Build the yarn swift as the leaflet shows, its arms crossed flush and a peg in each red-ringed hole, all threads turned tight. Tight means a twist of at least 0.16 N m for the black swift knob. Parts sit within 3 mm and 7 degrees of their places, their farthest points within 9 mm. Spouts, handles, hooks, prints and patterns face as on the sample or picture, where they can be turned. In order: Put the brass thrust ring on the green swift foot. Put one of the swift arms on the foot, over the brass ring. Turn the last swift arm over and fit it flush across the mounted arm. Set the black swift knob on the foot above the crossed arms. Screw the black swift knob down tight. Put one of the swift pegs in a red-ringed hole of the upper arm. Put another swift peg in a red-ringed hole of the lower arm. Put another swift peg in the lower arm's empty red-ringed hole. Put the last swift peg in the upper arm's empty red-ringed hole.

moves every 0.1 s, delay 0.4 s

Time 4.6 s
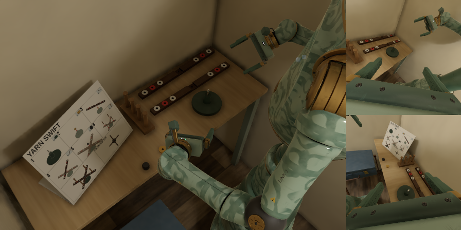C553 R567726489417554485461464585110e667685451 L522725405535542583593479471110e555680315

hold
R500501499501500501500
R499502498502499503500
R497504496504498505500
R496507494507497508500
R494510490508495512500
R493514486507493514500
R493515484503493513500
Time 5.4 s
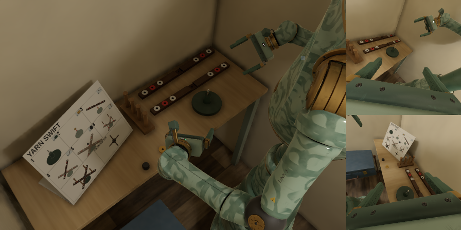C553 R567726488416552486462461584110e667685450 L522725405535542583593479471110e555680315

R494515484499492512500
R494515484494490509500
R495514484489490506500
R497511485486490504500
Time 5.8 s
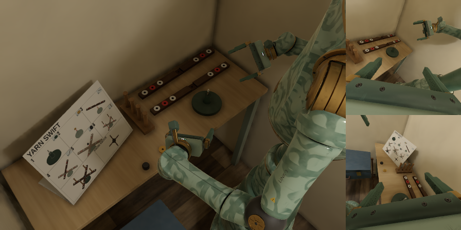C553 R564732483409538483463446576110e666685448 L522725405535542583593479471110e555680315

R499509488485490501500
R499508489484491499500
R500507490484492498500
R500507490484492497500
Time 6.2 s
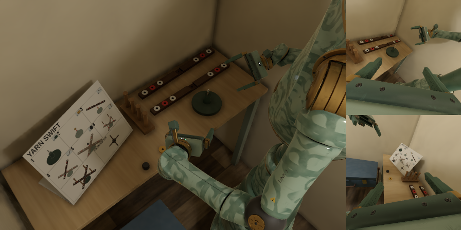C553 R562738476408523467460451577110e660688453 L522725405535543583593479471110e555680315

R500508490484492496500
R499509488484493494500
R499511487485494492500
R499514485489497491500
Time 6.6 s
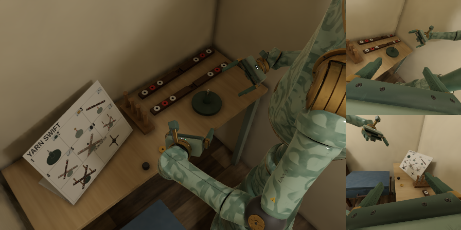C553 R561741471414514451449470581110e654689462 L522725405535543583593479471110e555680315

R499516485494500489500e493502492
R498517484499502487500e502502484
R498518485503504485500e510502479
R499518486507506485500e515501476
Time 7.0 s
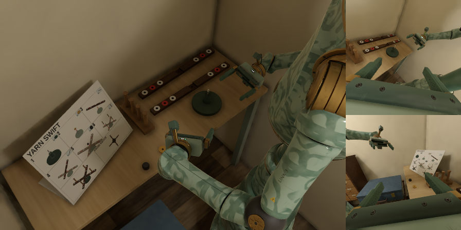C553 R561745466420509441440494580110e646689468 L522725405535543583593479471110e555680315

R499517488510507487500
R499514491511507489500
R500511493510507490500
R500508495508506492500
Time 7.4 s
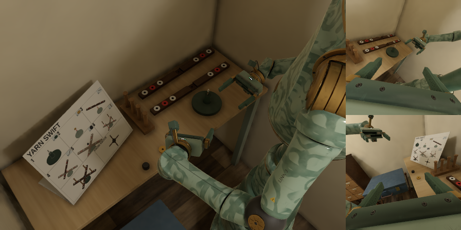C553 R560753459421524444444506582110e646690462 L522725405535542583593479471110e555680315

R500505497506504495500
R500503499503502497500
R500501500
hold
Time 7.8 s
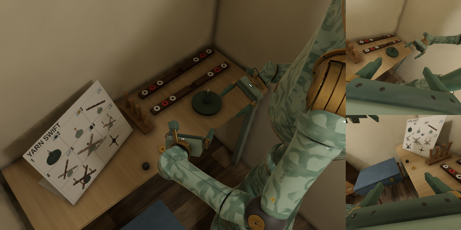C553 R560759456422545457453502588110e652690452 L522725405535542583593479471110e555680315

hold
hold
R500499500 L500499500
Re502503499 Le500502498
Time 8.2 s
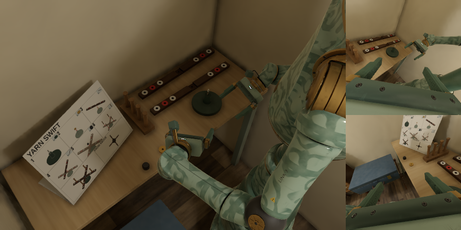C553 R560760455422550461455500590110e653689449 L522725405535542583593479471110e555680315

L500499500
Re505507499 Le499505496
Re507509499 Le499507495
Re508511498 Le499509494
R500498499e507510498 Le498509494
Re508512498 L501499500e498510493
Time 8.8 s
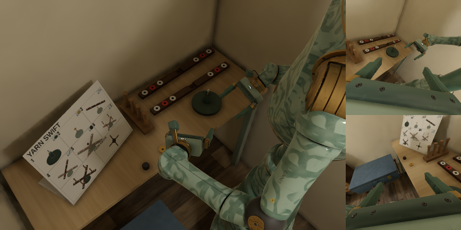C553 R560760455422550461455500590110e654690449 L522725405535543583593479471110e555680315

Re508514498 Le497511493
Re508515499 Le497512492
Re509516499 L500499500e496513493
Re509517499 Le496513492
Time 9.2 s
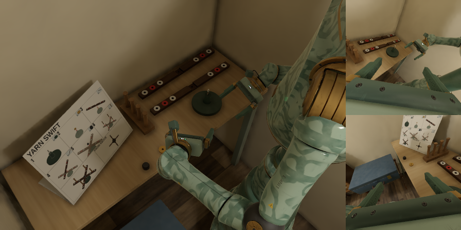C553 R560760455422550461455500590110e657694448 L522725405535543583593479471110e555684313

R500499500e508518499 Le495514492
Re508518499 Le495514493
Re507518499 L500499499e495514493
R500499499e507518500 Le495513493
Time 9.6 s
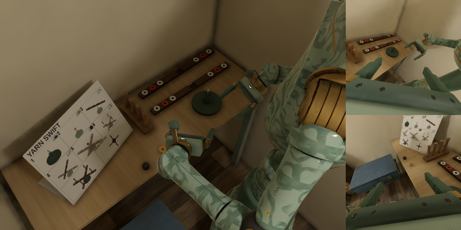C553 R560760455422550461456500590110e661700448 L522725405535543583593479471110e553689309

Re506518500 Le494513494
Re505518500 Le494513494
Re505518501 Le494513494
Re505518501 Le493513495
